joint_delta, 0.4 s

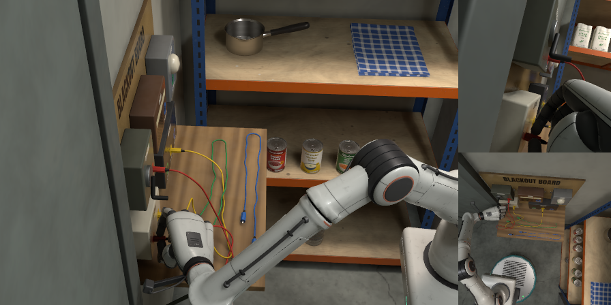R joints -28 47 81 -109 99 121, 777 80 73, 51 -47 -72, 7 -82 57, 0, tips 22 51 155, 26 79 158, 9 63 90, -14 61 80, -31 59 72. Torso joints 481. Base. Camera 492 1005 1160, 10 -75 -65, -99 -14 1

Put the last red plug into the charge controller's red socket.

R496493503501505492510t501491500i499511499m500499506r500497504l501498504
